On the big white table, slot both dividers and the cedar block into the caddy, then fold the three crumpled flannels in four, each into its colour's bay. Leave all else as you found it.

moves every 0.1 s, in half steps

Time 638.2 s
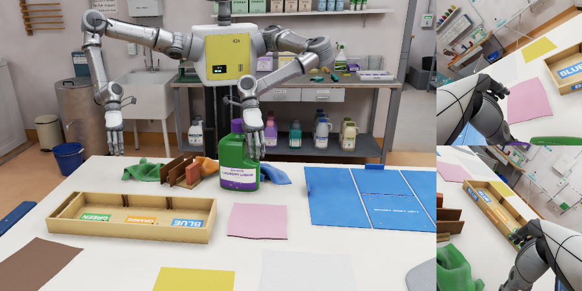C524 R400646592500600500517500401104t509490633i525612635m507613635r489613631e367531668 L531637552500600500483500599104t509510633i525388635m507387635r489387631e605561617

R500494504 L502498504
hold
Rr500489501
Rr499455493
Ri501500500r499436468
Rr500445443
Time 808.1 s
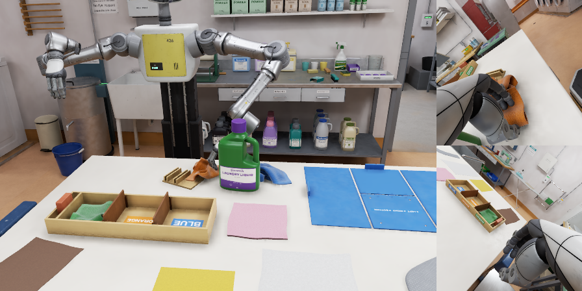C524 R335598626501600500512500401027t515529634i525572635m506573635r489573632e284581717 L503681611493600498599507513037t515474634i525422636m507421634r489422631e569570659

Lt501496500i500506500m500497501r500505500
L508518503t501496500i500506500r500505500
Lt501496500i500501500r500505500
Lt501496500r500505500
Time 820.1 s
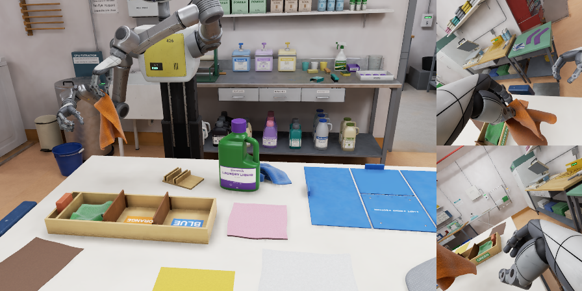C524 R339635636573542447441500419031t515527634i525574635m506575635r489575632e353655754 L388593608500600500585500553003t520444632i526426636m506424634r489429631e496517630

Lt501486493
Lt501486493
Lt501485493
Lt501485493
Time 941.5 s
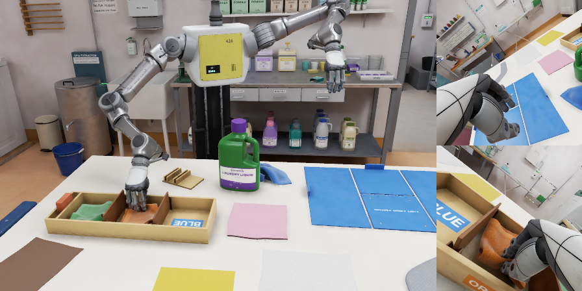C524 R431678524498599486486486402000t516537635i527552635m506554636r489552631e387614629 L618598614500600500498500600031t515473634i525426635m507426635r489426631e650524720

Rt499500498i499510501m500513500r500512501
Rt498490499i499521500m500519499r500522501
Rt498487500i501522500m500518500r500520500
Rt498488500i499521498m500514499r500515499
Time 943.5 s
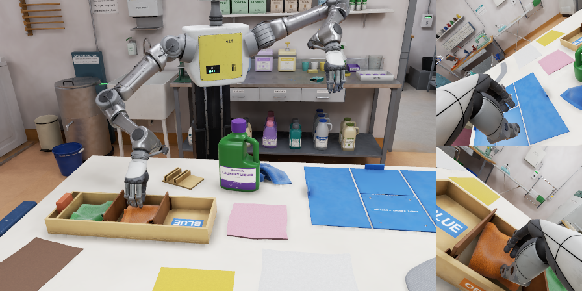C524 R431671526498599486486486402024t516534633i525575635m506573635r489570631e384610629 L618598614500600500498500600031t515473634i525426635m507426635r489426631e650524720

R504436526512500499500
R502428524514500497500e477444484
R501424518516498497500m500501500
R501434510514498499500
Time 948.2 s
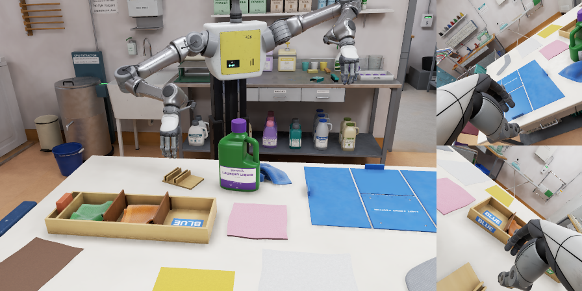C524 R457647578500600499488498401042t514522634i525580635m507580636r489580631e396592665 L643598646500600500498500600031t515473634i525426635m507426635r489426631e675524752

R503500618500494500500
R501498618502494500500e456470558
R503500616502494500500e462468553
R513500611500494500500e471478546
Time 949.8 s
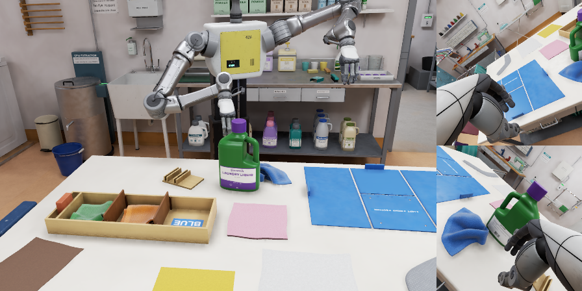C524 R517647626500600496506496400042t514522634i525580635m506580636r489580631e428623657 L643598646500600500498500600031t515473634i525426635m507426635r489426631e675524752

R612500523498494500500e620532465
R610500524500494498500e618524471
R608500520500494498500e612516475
R596506501500494498500e593506479
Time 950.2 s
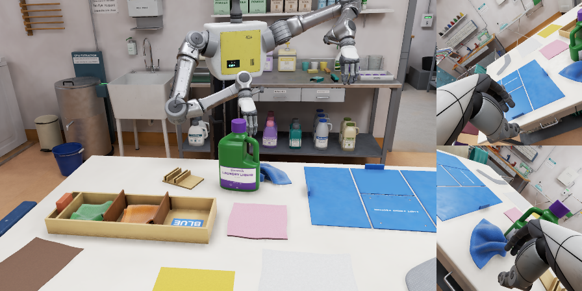C524 R538648629500600496509496401042t514522634i525580635m506580636r489580631e452628650 L643598646500600500498500600031t515473634i525426635m507426635r489426631e675524752

R585514477500494500500e573496480
R566528447e547488482
R550536424498496498500e527484482
R539542407e519480481
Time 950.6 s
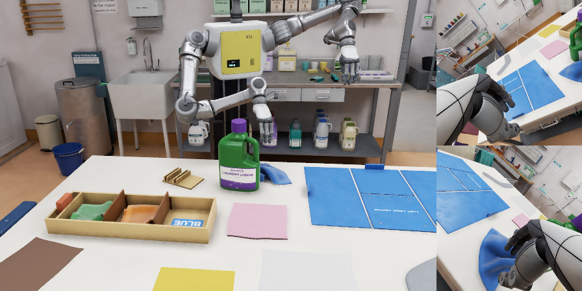C524 R555654618499600496513496401042t514522634i525580635m507580636r489580631e464626646 L643598646500600500498500600031t515473634i525426635m507426635r489426631e675523752

R537544403498498496500e521480480
R536544401e527480482
R537542403498496498500e533482481
R535540405e539482483
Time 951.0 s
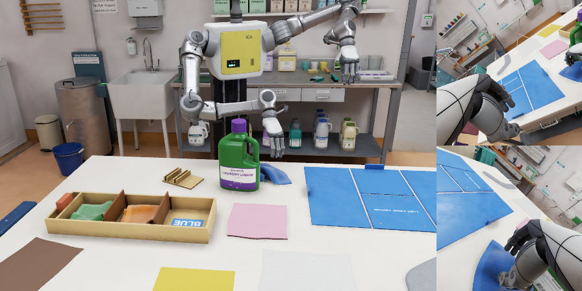C524 R563663598499600496515496401042t514522634i525580635m506580636r489580631e471622642 L643598646500600500498500600031t515473634i525426635m507426635r489426631e675524752

R531538413e541484487
R521528430498498496500
R512518453
R502508476
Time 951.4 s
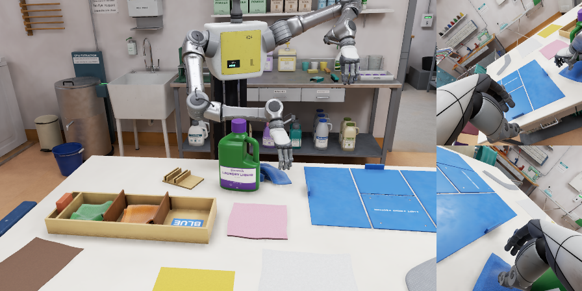C524 R569669585500600495516495401042t514522634i525580635m507580636r489580631e478620640 L643598646500600500498500600031t515473634i525426635m507426635r489426631e675524752

hold
hold
hold
hold
hold
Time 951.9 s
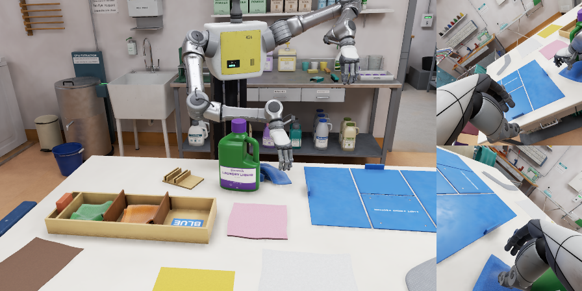C524 R568669584501600495516495401042t514522634i525580635m506580636r489580631e478620640 L643598646500600500498500600031t515473634i525426635m507426635r489426631e675524752

R496500500
hold
R494498502
R496498502
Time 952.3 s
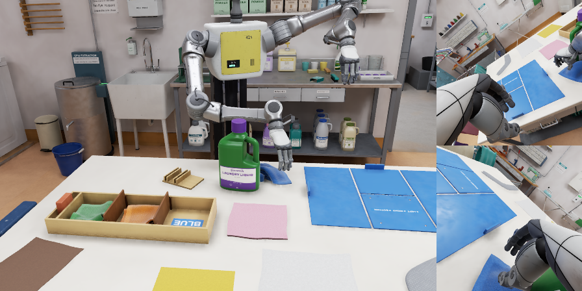C524 R568669584501600495516495401042t514522634i525580635m506580636r489580631e478620640 L643598646500600500498500600031t515473634i525426635m507426635r489426631e675524752

hold
hold
R498504502
R496514502
R496526502
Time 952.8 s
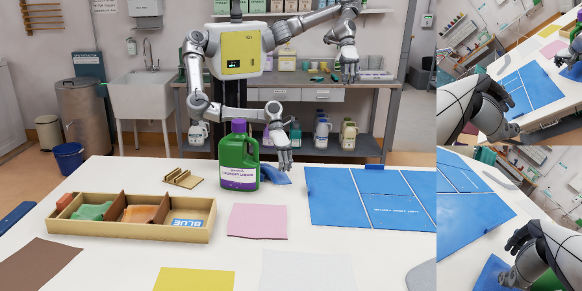C524 R568671584501600495516495401042t514522634i525580635m506580636r489580631e478620640 L643598646500600500498500600031t515473634i525426635m507426635r489426631e675524752

R496536502
R498542500
R498542500
R498536502e511506507
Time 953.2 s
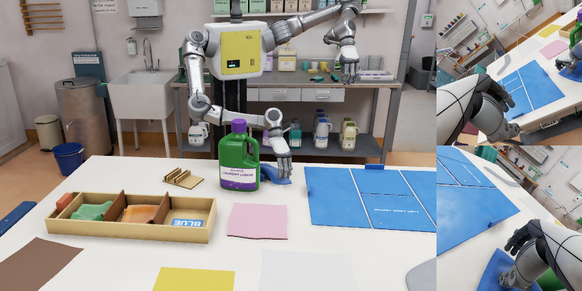C524 R568679584501600495516495401042t514522634i525580635m506580636r489580631e479623643 L643598646500600500498500600031t515473634i525426635m507426635r489426631e675524752

R496530502
R496520500
R496512502
hold
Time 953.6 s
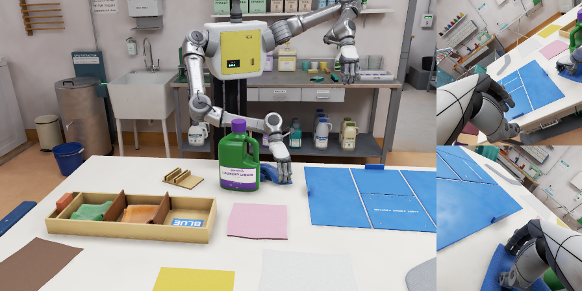C524 R568683584501600495516495401041t514522634i525580635m506580636r489580631e480624644 L643598646500600500498500600031t515473634i525426635m507426635r489426631e675524752

hold
Rt501504500i500497500m500496500r500496500
Rt501506500i500495500m500495500r500495500
Rm500495500r500495500
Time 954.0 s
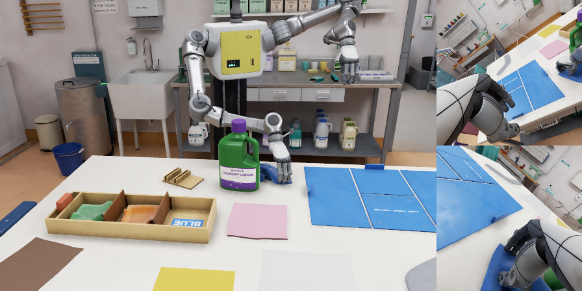C524 R568683585501600495516495401037t514524634i525577635m506577636r489577631e480624644 L643598646500600500498500600031t515473634i525426635m507426635r489426631e675524752

Ri500495500m500494500r500495500
Rt501505500i500495500m500495500r500495500
Rm500494500r500495500
Rt501505500i500495500m500494500r500495500
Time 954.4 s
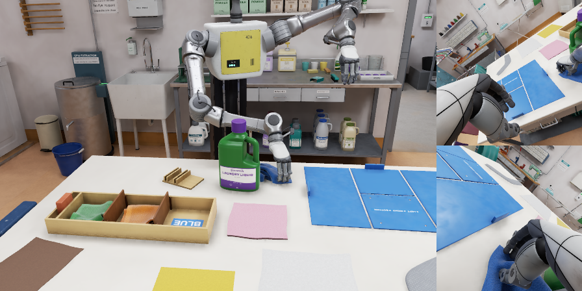C524 R568683585501600495516495401028t515527634i525572635m506571636r489572631e480624644 L643598646500600500498500600031t515473634i525426635m507426635r489426631e675524752

Rt501505500i500495500m500494500r500495500
Rt501505500i500495500m500494500r500495500
Rt501505500i500495500m500494500r500495500
Rt501505500i500495500m500494500r500495500
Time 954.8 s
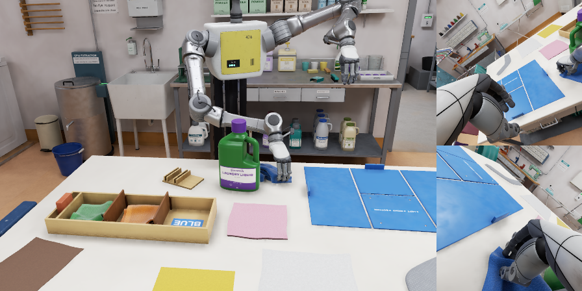C524 R568683585501600495516495401018t515531634i525566635m506564636r489566631e480624644 L643598646500600500498500600031t515473634i525426635m507426635r489426631e675524752

Rt501506500i500495500m500494500r500495500
Rt501506500i500495500m500494500r500495500
Rt501506500i500495500m500494500r500495500
Rt501507500i500494500m500493499r500495500
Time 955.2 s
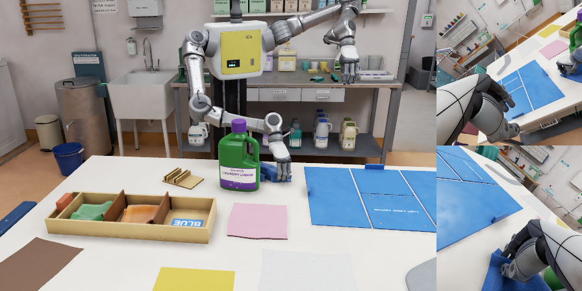C524 R568683585501600495516495401007t516535635i525560636m507557636r489559632e480624644 L643598646500600500498500600031t515473634i525426635m507426635r489426631e675524752

Rt500502499i500494500m500493499r500494500
Ri500494499m500497499r500494500
Rt501507498i499496499m500496498
Rt502516496i498495497m499495497
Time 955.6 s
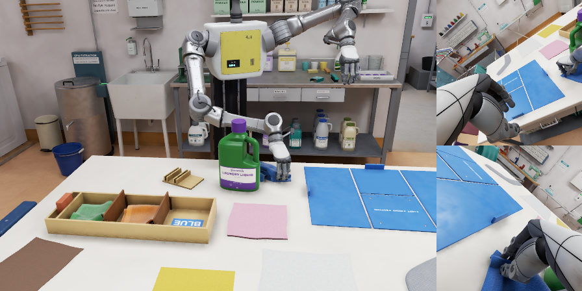C524 R568683584501600495516495401004t516534635i525555636m507555636r489553632e480624644 L643598646500600500498500600031t515473634i525426635m507426635r489426631e675524752

Rt503524493i498491496m499493496
Rt503528491i497489495m499491496
Rt503527490
Rt503526490
Rt503526491
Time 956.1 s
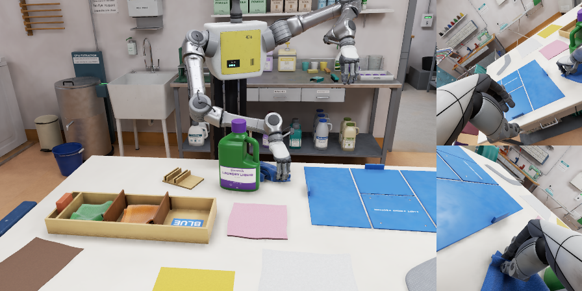C524 R568683584501600495516495401001t516538635i523555635m507556637r489552632e480624644 L643598646500600500498500600031t515473634i525426635m507426635r489426631e675524752

Rt503526491
Rt503526491i499488495
Rt503526490m499490495
R496498500t503526490 L494500500t500501500i500499500r500499500
R496484500t503526490 L490504501498498504500
R496458500t503526490 L480508500497494508500
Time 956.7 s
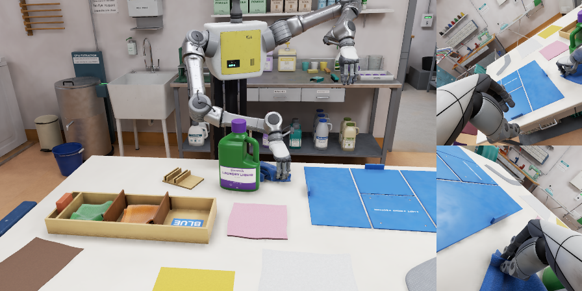C524 R568682584501600495516495401001t516538635i525555635m507556637r489552632e480624644 L642599646498600499497501600032t515473634i525425635m507426635r489425631e675524752

R498426502t503526490 L472514500493492513500
R498404502t503526490e494466472 L464518501491490517500
R498392502t503526490e495458466 L460522501492488521500
R498388502t503526490e500456468 L458522499492488521500
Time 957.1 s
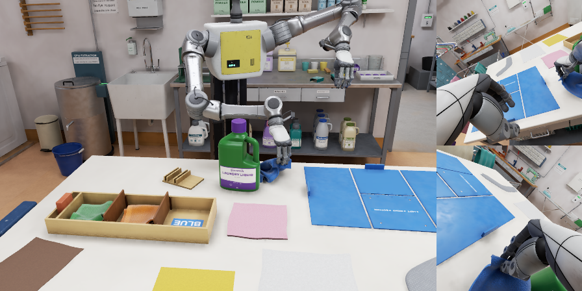C524 R568662585501600494516494401001t516538635i525555635m507556637r489552632e477618639 L635603645486599493489505599032t515474634i525425635m507426635r489425631e676526751

R498388504t503526490e504456470 L458524497492488521500
R501390510t503526490e506458473 L458524497492488521500
R503392518502498502500t503526490e510458475 L456526499492486523500
R506396530502496502500t503526490e514460477 L454526500490486523500
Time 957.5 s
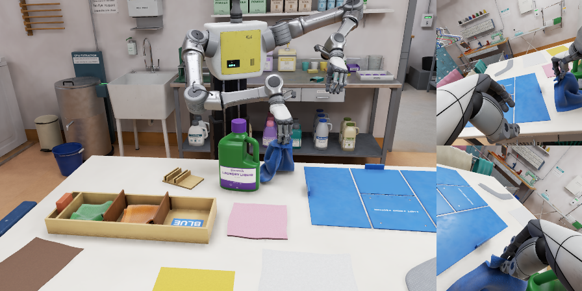C524 R569641587501600495517495402001t516538635i525555635m507556637r489552632e478610634 L626608644473595486478508597032t515474634i525425635m507426635r489425631e677530748

R510402545500494502500t503526490e517466481 L452528500490486523500
R514408557500494500500t503526490e523470486 L452528500490486525500
R517412567502492500500t503526490e529470488 L450528500490486525500
R518416573502490502500t503526490 L450530498488484525500
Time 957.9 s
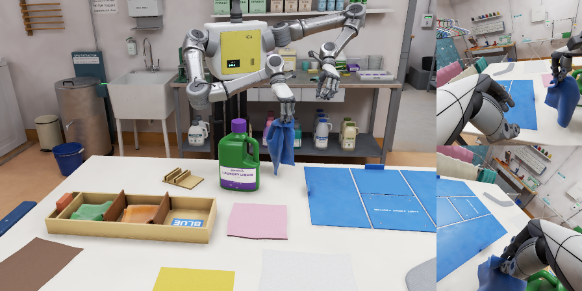C524 R572622599502600495521495402001t516538635i525555635m507556637r489552632e481604631 L615614643459588476467511594032t515474634i525425635m507426635r489425631e679538744

R514420577502488502500t503526490 L446532498488484527500
R504428576504486502500t503526490e519468486 L446534498488484529500
R488442573504484502500t503526490e494448476 L444536498488482529500
R467458569504480502500t503526490e462438471 L440536497488482529500
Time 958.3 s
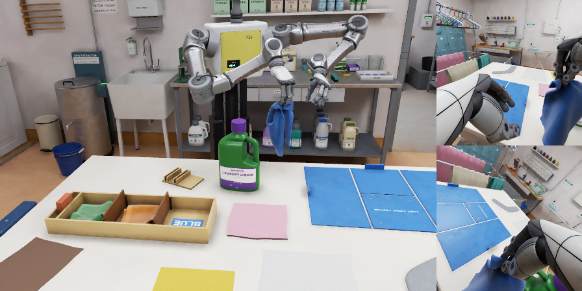C524 R572609614501600496531496405001t516539635i525555635m507556637r489552632e484597628 L604621642447576463453510588032t515474634i525425635m507426635r489425631e681552737

R449472562504476502500t503526490e436438473 L436536497488482529500
R432478549504476502500t503526490e418436476 L436538497488482529500e491612467
R420476534506480502500t503526490e402428479 L438536499488482529500e485630481
R415466515506484502500t503525490e391414486 L444536498488484527500e479636494
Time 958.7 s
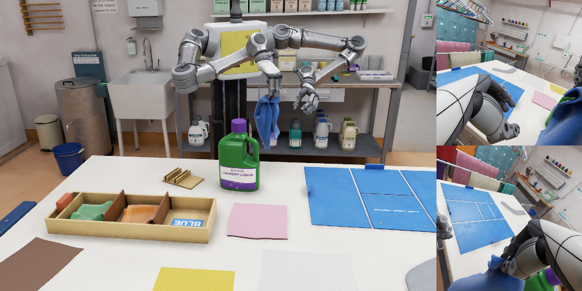C524 R559605622501600498545498411000t517539635i525555635m507556637r489552632e468584623 L592628640438561450441506581032t515474634i525425635m507426635r489425631e679574730

R409458497504488502500t503525490e390426499 L448532500488486525500e470630500
R409452485502492502500t503525490e394446510 L452530500490486523500e464624505
R410452479502494502500t503525490 L456528499492486521500e459616509
R424458482t503525490 L462522499491488517500e461598513
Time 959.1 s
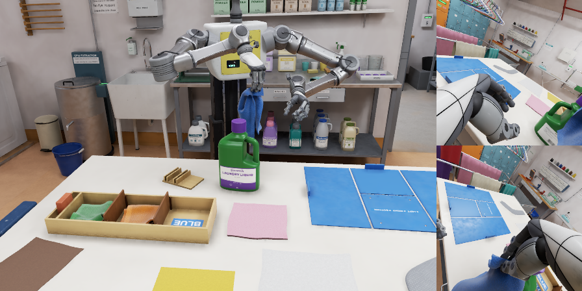C524 R543597619500600499550499413000t517539635i525555635m507556637r489552632e446572624 L583633640435548441434502575032t515474634i525425635m507426635r489425631e672600731

R445470488502498500500t503525490 L472516500493492513500e467572513
R469482494502498500500t503525490 L484510501497494508500e479544510
R488492499t503525490 L494504500e490520503
Rt503525490
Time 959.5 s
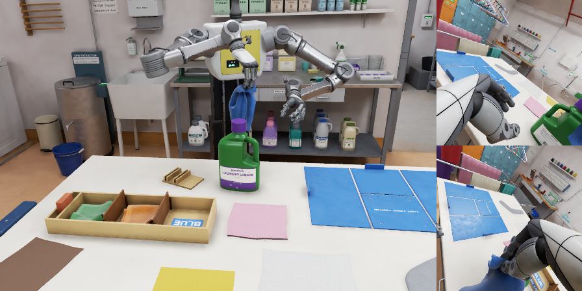C524 R535592617500600500551500414000t517539635i525555635m507556637r489552632e437569626 L579635639435542437430500572032t515474634i525425635m507426635r489425631e667610734

Rt503525490
Rt503525490
R498498502t503525490
Rt503525490
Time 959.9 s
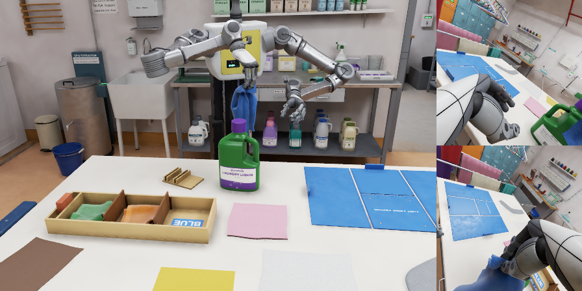C524 R535592617500600500551500414000t517539635i525555635m507556637r489552632e437569626 L579635639435542437430500572032t515474634i525425635m507426635r489425631e667610733

Rt503525490
Rt503525490 B500497498
Rt503525490 B500488492
Rt503525490 L496498502 B499476484
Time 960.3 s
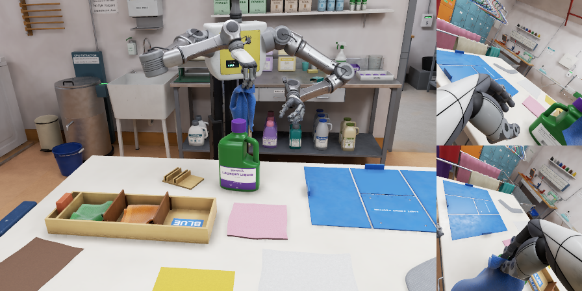C524 R532592617500600500550500413000t517539635i525555635m507556637r489552632e435569627 L576636638434542438431499573032t515474634i525425635m507426635r489425631e665610732

Rt503525490 B499465476
Rt503525490 B498455470
Rt503525490 B498446464
Rt503526490 B497439459
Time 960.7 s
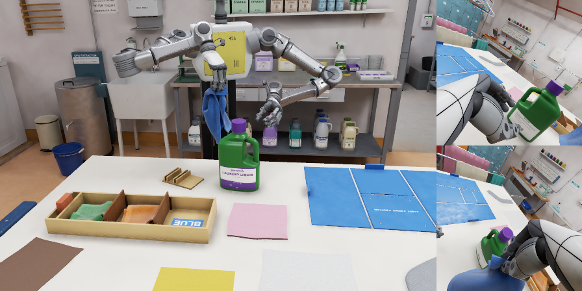C524 R499593612500600500542500409000t516539635i525554635m507556637r489552632e407569631 L545635629429542444438500579032t515474634i525425635m507426635r489425631e646611716

Rt503526490 B497435455
Rt503526490 B496432453
Rt503526490 B496430452
Rt503526490 B496430452
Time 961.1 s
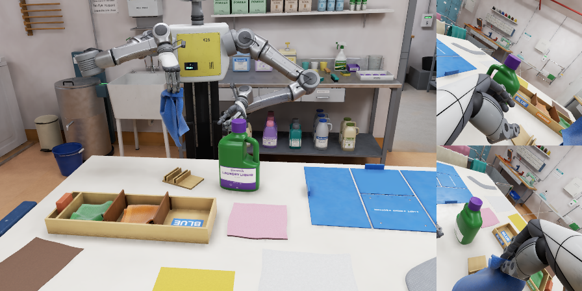C524 R453592611500600500529500404000t517539635i525554635m507556637r489552632e365569641 L501635621422542454450500586032t515474634i525425635m507426635r489425631e613610695

Rt503526490 B496433454
Rt503526490 B497437457
Rt503526490 B497444462
Rt503525490 B498453468
